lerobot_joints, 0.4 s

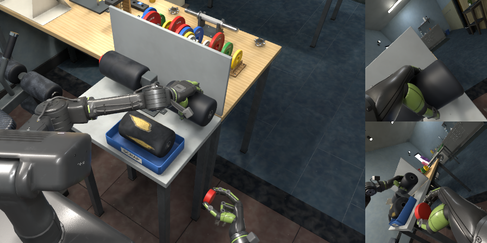R joints 0 30 -14 90 129 -38 -11, 458 -134 19, 5 100 1, 100 -5 -1, 39, tips 17 19 125, 24 73 125, 5 73 126, -10 43 56, -22 42 51. L joints 70 24 -72 78 25 -57 57, 692 89 115, 35 -4 -93, -93 8 -35, 96, tips 16 10 123, 21 -106 124, 4 -101 126, -13 -101 122, -28 -102 104. Torso joints 372. Base. Camera -87 -326 1011, 58 33 -75, 53 -85 3
{"right_j1.pos": 0.0, "right_j2.pos": 30.5, "right_j3.pos": -14.4, "right_j4.pos": 90.2, "right_j5.pos": 129.1, "right_j6.pos": -38.1, "right_j7.pos": -11.5, "right_grip.pos": 41, "right_thumb_x.pos": 16.8, "right_thumb_y.pos": 18.6, "right_thumb_z.pos": 124.5, "right_index_x.pos": 23.8, "right_index_y.pos": 73.4, "right_index_z.pos": 125.5, "right_middle_x.pos": 5.2, "right_middle_y.pos": 72.6, "right_middle_z.pos": 125.6, "right_ring_x.pos": -9.9, "right_ring_y.pos": 42.9, "right_ring_z.pos": 56.2, "right_little_x.pos": -21.9, "right_little_y.pos": 41.7, "right_little_z.pos": 51.0, "left_j1.pos": 70.3, "left_j2.pos": 24.0, "left_j3.pos": -71.6, "left_j4.pos": 77.6, "left_j5.pos": 24.9, "left_j6.pos": -56.6, "left_j7.pos": 57.4, "left_grip.pos": 100, "left_thumb_x.pos": 16.0, "left_thumb_y.pos": 10.2, "left_thumb_z.pos": 123.1, "left_index_x.pos": 20.6, "left_index_y.pos": -105.8, "left_index_z.pos": 124.0, "left_middle_x.pos": 4.0, "left_middle_y.pos": -100.8, "left_middle_z.pos": 125.8, "left_ring_x.pos": -12.8, "left_ring_y.pos": -101.1, "left_ring_z.pos": 122.2, "left_little_x.pos": -28.1, "left_little_y.pos": -101.8, "left_little_z.pos": 103.8, "t1.pos": 372.0, "forward.pos": 0.0, "left.pos": 0.0, "turn_left.pos": 0.0}

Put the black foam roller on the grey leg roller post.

{"right_j1.pos": 12.3, "right_j2.pos": 33.0, "right_j3.pos": -24.8, "right_j4.pos": 87.6, "right_j5.pos": 125.8, "right_j6.pos": -31.0, "right_j7.pos": 1.5, "right_grip.pos": 26, "right_thumb_x.pos": 20.3, "right_thumb_y.pos": 61.6, "right_thumb_z.pos": 107.6, "right_index_x.pos": 21.2, "right_index_y.pos": 50.3, "right_index_z.pos": 118.5, "right_middle_x.pos": 5.2, "right_middle_y.pos": 51.7, "right_middle_z.pos": 118.2, "right_ring_x.pos": -10.0, "right_ring_y.pos": 42.7, "right_ring_z.pos": 56.0, "right_little_x.pos": -21.2, "right_little_y.pos": 40.9, "right_little_z.pos": 51.7, "left_j1.pos": 69.8, "left_j2.pos": 30.2, "left_j3.pos": -70.7, "left_j4.pos": 79.0, "left_j5.pos": 28.5, "left_j6.pos": -53.1, "left_j7.pos": 53.7, "left_grip.pos": 87, "left_thumb_x.pos": 10.9, "left_thumb_y.pos": -25.4, "left_thumb_z.pos": 123.9, "left_index_x.pos": 20.2, "left_index_y.pos": -77.8, "left_index_z.pos": 129.0, "left_middle_x.pos": 5.5, "left_middle_y.pos": -79.5, "left_middle_z.pos": 124.3, "left_ring_x.pos": -11.2, "left_ring_y.pos": -90.6, "left_ring_z.pos": 123.6, "left_little_x.pos": -28.1, "left_little_y.pos": -98.2, "left_little_z.pos": 106.0, "t1.pos": 371.8, "forward.pos": 0.0, "left.pos": 0.1, "turn_left.pos": 0.0}
